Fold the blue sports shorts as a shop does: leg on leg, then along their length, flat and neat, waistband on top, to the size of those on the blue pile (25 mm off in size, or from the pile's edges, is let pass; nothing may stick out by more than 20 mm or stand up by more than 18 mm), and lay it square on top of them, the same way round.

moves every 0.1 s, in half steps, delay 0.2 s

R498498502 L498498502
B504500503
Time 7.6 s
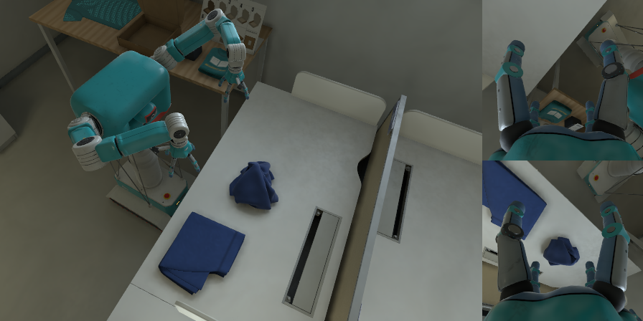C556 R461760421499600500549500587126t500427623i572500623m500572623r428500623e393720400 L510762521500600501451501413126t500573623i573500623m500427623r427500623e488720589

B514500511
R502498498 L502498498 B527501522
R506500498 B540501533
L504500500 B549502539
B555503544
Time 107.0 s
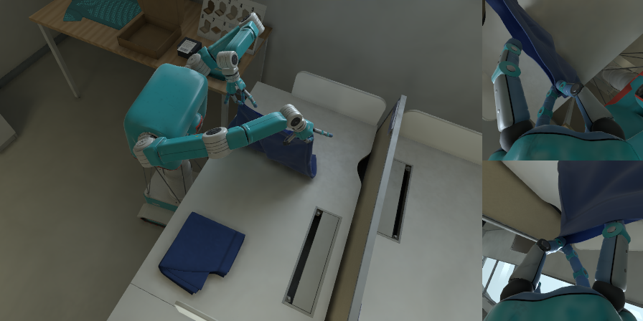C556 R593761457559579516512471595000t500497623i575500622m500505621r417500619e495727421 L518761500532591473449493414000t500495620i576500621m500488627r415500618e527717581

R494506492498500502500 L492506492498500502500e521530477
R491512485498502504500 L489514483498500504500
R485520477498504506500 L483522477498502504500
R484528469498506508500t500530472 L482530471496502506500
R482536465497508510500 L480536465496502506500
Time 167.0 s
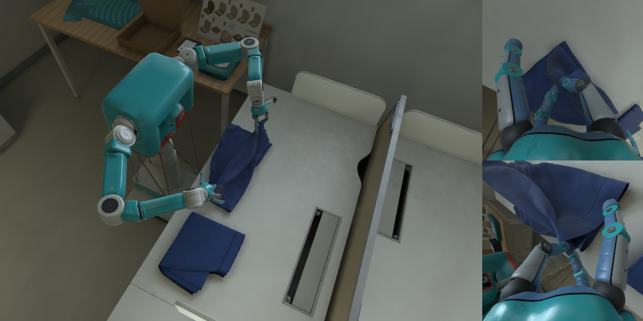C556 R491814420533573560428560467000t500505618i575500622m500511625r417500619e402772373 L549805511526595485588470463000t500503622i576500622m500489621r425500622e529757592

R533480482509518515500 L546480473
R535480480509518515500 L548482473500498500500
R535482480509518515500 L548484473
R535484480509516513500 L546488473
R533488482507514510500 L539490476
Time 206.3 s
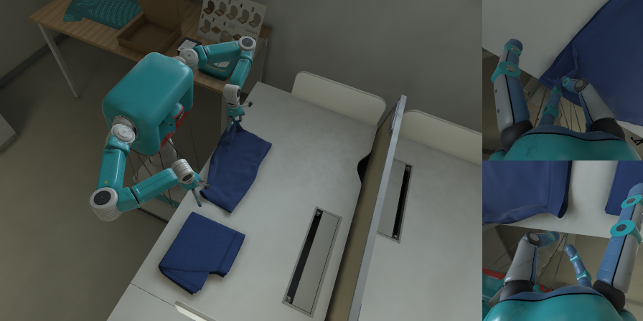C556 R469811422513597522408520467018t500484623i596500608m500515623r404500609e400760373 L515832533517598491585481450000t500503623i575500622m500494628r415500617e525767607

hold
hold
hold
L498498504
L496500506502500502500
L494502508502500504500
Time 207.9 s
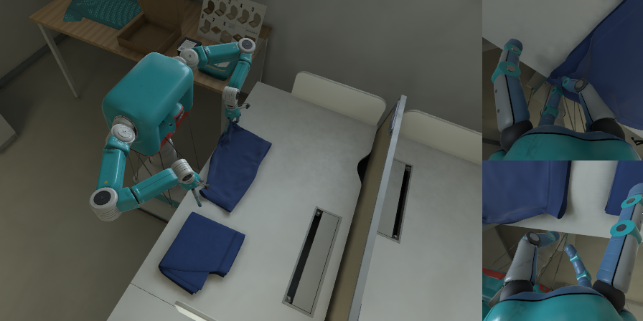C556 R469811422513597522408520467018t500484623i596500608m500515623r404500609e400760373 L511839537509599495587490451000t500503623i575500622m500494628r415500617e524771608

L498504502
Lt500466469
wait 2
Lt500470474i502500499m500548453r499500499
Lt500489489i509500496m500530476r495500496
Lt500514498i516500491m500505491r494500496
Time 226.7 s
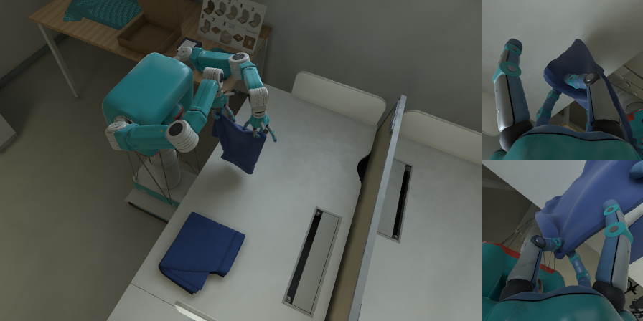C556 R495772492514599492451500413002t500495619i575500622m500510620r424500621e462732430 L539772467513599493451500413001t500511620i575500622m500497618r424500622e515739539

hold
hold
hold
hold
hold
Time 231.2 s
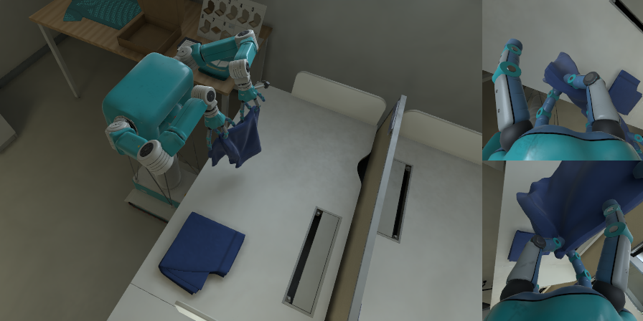C556 R499761453534592483571463440001t500495619i575500622m500510619r424500621e443727403 L531761492535592483571462440000t500511620i575500622m500497618r424500622e522731570

R511492487492480500500 L481490509492482500500
R511492489492482500500 L481492509492482502500
R511492489492484500500 L484492505494484502500
R508492492494488500500 L488492505496488500500
R504492494496492500500 L490494503496492500500
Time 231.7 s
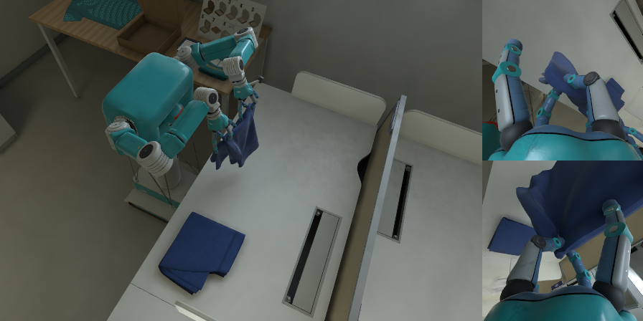C556 R503759449537591482581459458001t500495619i575500622m500510619r424500621e442728402 L527759494538591483581459458000t500511620i575500622m500497618r424500622e521729572

hold
R500496502
R498498502500498500500 L498496502500498500500
hold
hold
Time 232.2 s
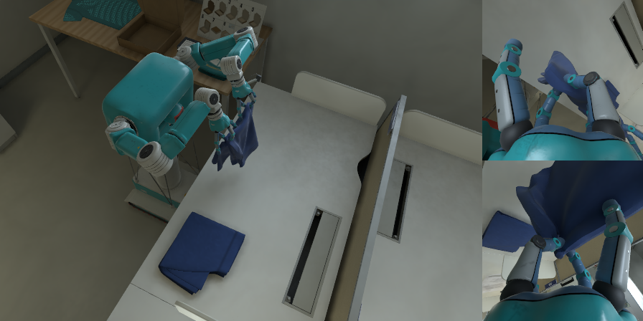C556 R504759449538591482582458462001t500495619i575500622m500510619r424500621e442728402 L526759495538591483582458462000t500511620i575500622m500497618r424500622e521728572

R498496502
hold
hold
hold
hold
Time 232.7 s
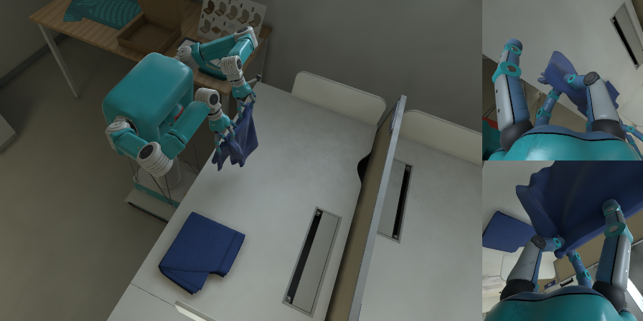C556 R504759449538591483583458462001t500495619i575500622m500510619r424500621e442728402 L526759495539591483583458462000t500511620i575500622m500497618r424500622e521728572

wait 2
B500500498
B500500493
B500500485
B500500477
B500499472
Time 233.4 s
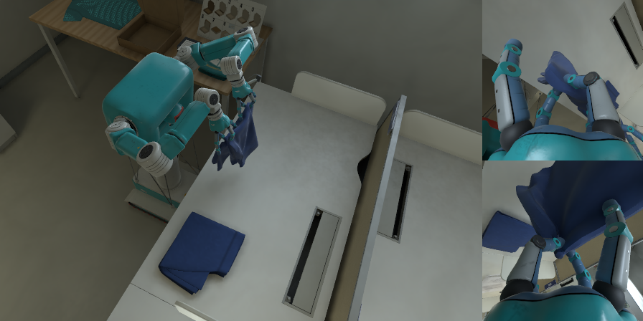C556 R504759448538591482583459462001t500495619i575500622m500510619r424500621e442728402 L526759494538591483582458462000t500511620i575500622m500497618r424500622e521728571

R496496500 B500498467
B500497461
L498496498 B500495456
B500494451
B500492447
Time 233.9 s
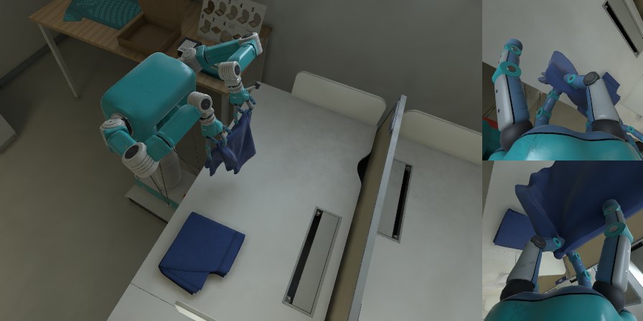C556 R496759439535591478578458453001t500495619i575500622m500510619r424500621e429728400 L522759483536591479578458453000t500511620i575500622m500497618r424500622e527728560

R498496498 B500490443
B500488438
B501486434
L498498500 B502483430
R500498500500502500500 L498498500500502500500 B502481428
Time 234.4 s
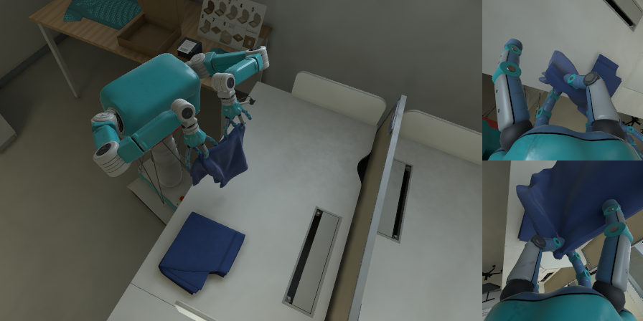C556 R478759425530591471566458437001t500495619i575500622m500510619r424500621e404728401 L514759462531591472566458438000t500511620i575500622m500497618r424500622e534728536

B503478427
B504475425
B505473426
R496498500 B505470433
B504467434
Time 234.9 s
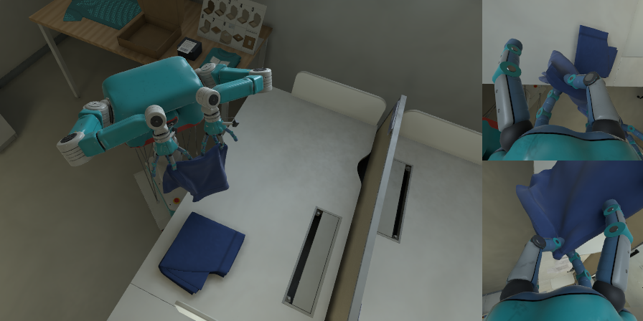C556 R445759410518591463541458419001t500495619i575500622m500510619r424500621e365728413 L491759433520591463541458419001t500511620i575500622m500497618r424500622e535728492

R500496502 B503464434
L498496502 B503461434
B503458436
B503455440
L500496502498500500500 B502452443
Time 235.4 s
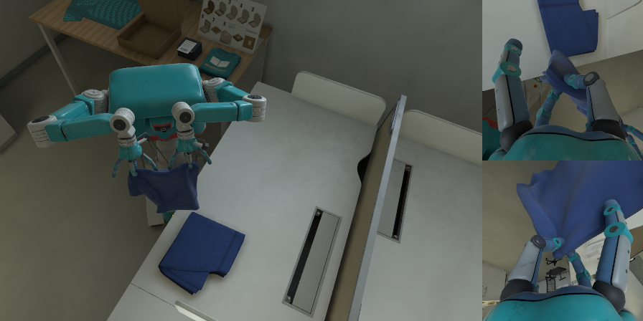C556 R416759405507591459516458410001t500495619i575500622m500510619r424500621e342728429 L466759414508591459516458411001t500511620i575500622m500497618r424500622e527728462

B502449446
B502446449
B501443452
B500440454
B500438459
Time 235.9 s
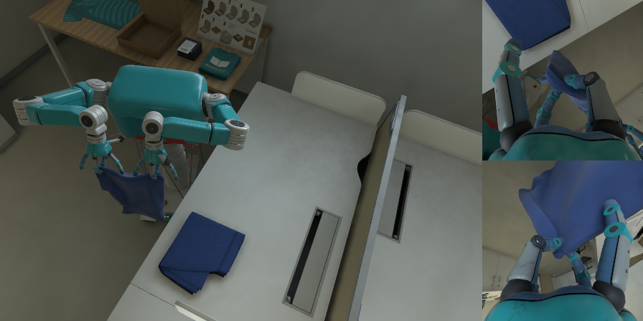C556 R383759408494591459486458410001t500495619i575500622m500510619r424500621e319728456 L433759401494590458487457411000t500511620i575500622m500497618r424500622e504728424

B500435464
L500498500 B500433468
B499431472
B498429477
B498426484
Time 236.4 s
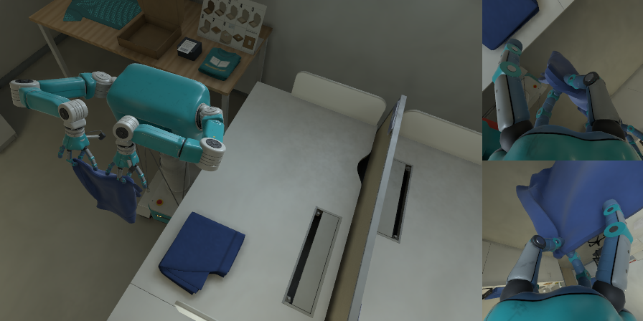C556 R361759416485591461467458415001t500495619i575500622m500510619r424500621e310728476 L408759397485590460467457416000t500511620i575500622m500497618r424500622e483728404

B498425490
B498423495
B497422497
L506494504 B497423488
B497425470
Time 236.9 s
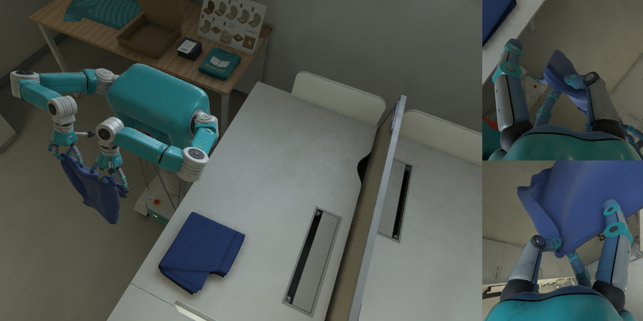C556 R353759418482591463461459418001t500495619i575500622m500510619r424500621e308728480 L399759396483591461461458418000t500511620i575500622m500497618r424500622e479728401

B501424474
B509423489
B521423513
B530423522
L502496500 B538424522
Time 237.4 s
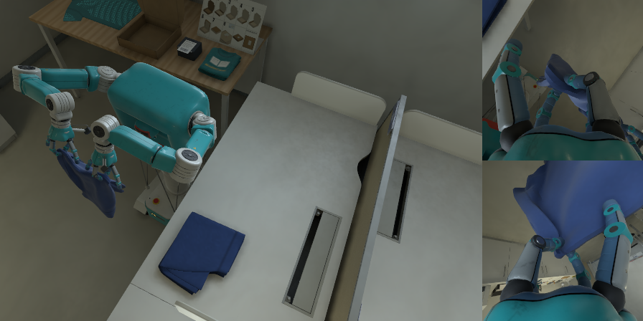C556 R346758424479591464454458421001t500495619i575500622m500510619r424500621e306728489 L391759398479590463455457422000t500511620i575500622m500497618r424500622e468728395

R498498500 B546424523
B554425523
B561426523
B567428523
B571429523
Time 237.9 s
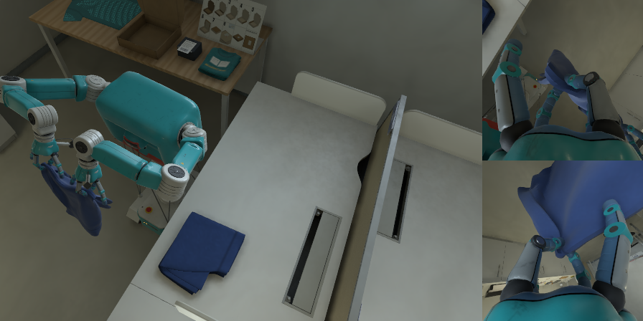C556 R335759403479591464454458421001t500495619i575500622m500510619r424500621e293728466 L379759378479590463455457422000t500511620i575500622m500497618r424500622e455728372

B573430523
R502496502 B574431523
L502496502 B574432523
B572433523
B568434523
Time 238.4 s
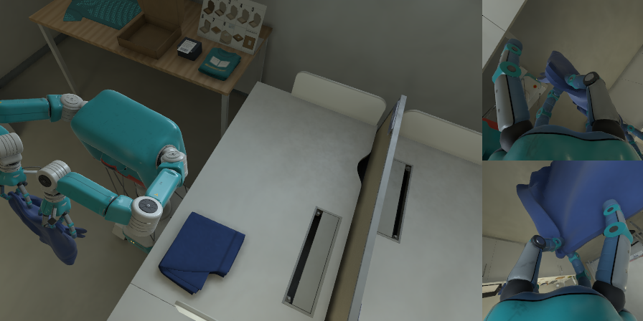C556 R317759372479591464454459421001t500495619i575500622m500510619r424500621e275728434 L361759346479590463455457422000t500511620i575500622m500497618r424500622e437728340

B563435523
B558436523
B551437523
B542438523
B533438524
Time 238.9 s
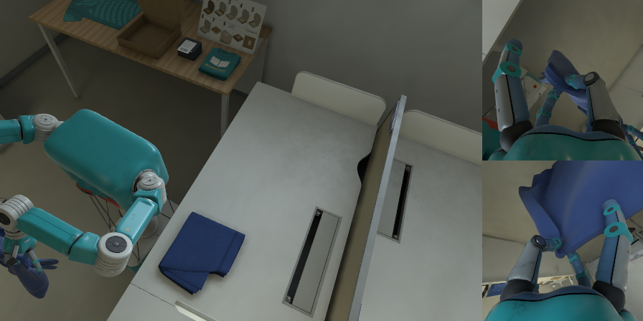C556 R301759344479591464454459421001t500495619i575500622m500510619r424500621e260728408 L345759319479591463455458422000t500511620i575500622m500497618r424500622e422728314

B524438524
B514438524
B508438527
B505439522
L504496502500500500500 B503441508
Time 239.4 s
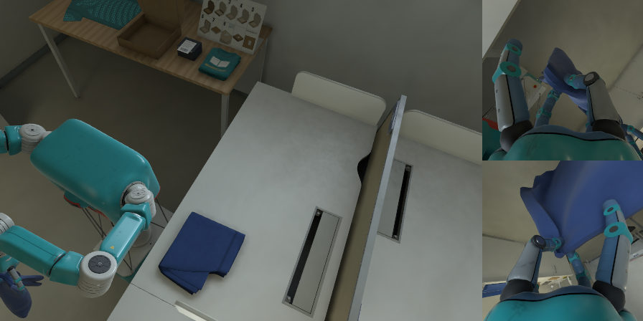C556 R298759332481591464457459420001t500495619i575500622m500510619r424500621e256728395 L343759309481591462457458420000t500511620i575500622m500497618r424500622e423728310

B503442508
B503442519
B503442534
B502443539
R502496500 B501446537
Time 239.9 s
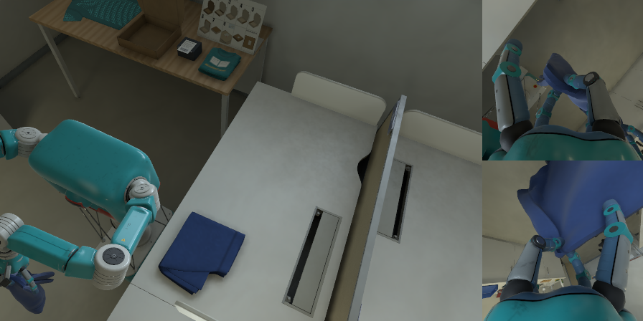C556 R305759328484591462464459416001t500495619i575500622m500510619r424500621e258728386 L353759308484591461464458417000t500511620i575500622m500497618r424500622e432728315

L498498502 B500447544
R502498500500498500500 B499448553
B498451553
B497453555
B496455565
